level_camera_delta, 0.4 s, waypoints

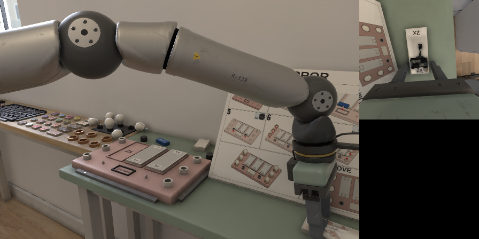R 251 320 401, 16 98 -12, -61 0 -79, 61. Base. Camera 1061, 0 30 95, 100 1 0

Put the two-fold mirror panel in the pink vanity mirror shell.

R500504500500500500460 B500500500
